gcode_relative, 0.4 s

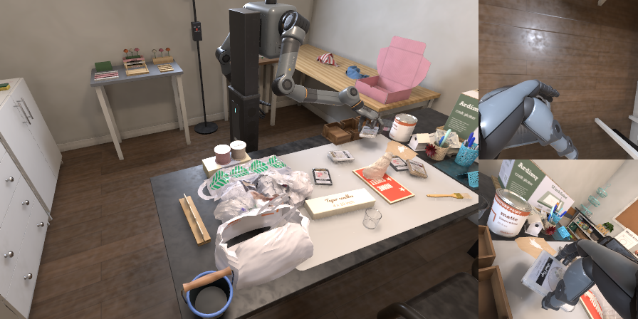R 327 -580 862, 10 -17 -98, 49 -85 19, 75, tips 17 1 124, 28 92 125, 6 92 124, -13 42 57. L 212 235 655, 63 -66 -41, 11 -45 89, 96, tips 17 13 122, 29 -106 123, 6 -107 125, -18 -107 121. Base. Camera -828 -1359 1570, 36 72 -59, 89 -45 -1

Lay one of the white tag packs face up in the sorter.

T1 G91 G1 X21.8 Y54.7 Z-2.1 A2.0 B4.3 C27.4 S60.3
